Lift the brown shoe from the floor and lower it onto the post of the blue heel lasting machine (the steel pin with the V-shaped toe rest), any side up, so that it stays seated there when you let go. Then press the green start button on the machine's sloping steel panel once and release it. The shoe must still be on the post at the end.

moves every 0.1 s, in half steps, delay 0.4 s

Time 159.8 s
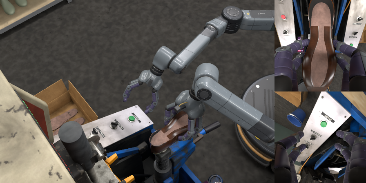C556 R469867474448573455584536460095t522443676i522557676m478557676r478443676e587836571 L513817413463589473439499579061t522542675i522461676m478459675r478540675e620806386

Lt500501500i500499500m500499500r500501500
Lt500502500i500498500m500498500r500502500
Lt500503500i500497500m500498500r500503500
Lt500506500i500491500m500494500r500506500
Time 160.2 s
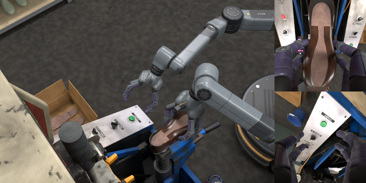C556 R469867474448573455584536460095t522443676i522557676m478557676r478443676e587836571 L513817413463589473439499579063t522543676i522460676m478458675r478541676e620806386

Lt500514500i500483500m500484500r500516500
Lt500513500i500485500r500515500
Lt500508500m500491500r500509500
Lm500498500
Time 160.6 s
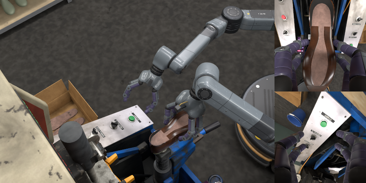C556 R469866474448573455584536460095t522443676i522557676m478557676r478443676e587836571 L513816413463589473439499580072t522547676i522456676m478454676r478546676e620806386

hold
hold
hold
hold
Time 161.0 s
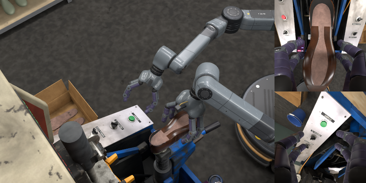C556 R469866474448573455584536460095t522443676i522557676m478557676r478443676e587836571 L513816413463589473439499580099t522560676i522441676m478440676r478559676e620806386

hold
hold
L502490504
L509474508
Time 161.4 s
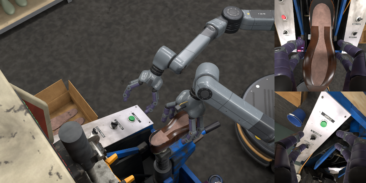C556 R469866474448573455584536460095t522443676i522557676m478557676r478443676e587836571 L513816413463589473439499580099t522560676i522441676m478440676r478559676e620806386

L515454514
L518434517501502503500
L515418518500502504500e501460526
L512408516500500504500e500454532
